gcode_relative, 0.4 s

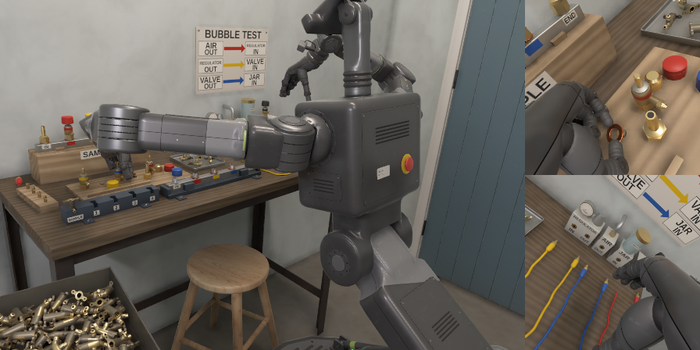R 452 -222 235, 0 0 -100, 100 0 0, 96, tips 15 -12 123, 21 106 124, 4 106 125, -13 107 122, -28 104 102. L 610 300 7, -14 -24 -96, -87 50 0, 9, tips 18 -29 106, 18 -63 108, 6 -44 68, -10 -40 60, -21 -40 55. Base. Camera -509 857 479, 67 -66 -35, -69 -73 6

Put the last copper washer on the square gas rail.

T2 G91 G1 X-0.2 Y-0.5 Z15.9 A0.0 B0.0 C0.0 S0.0
T2 M100 (middle) 0.0 0.0 -1.8
T2 M100 (little) -0.3 -0.8 -1.0
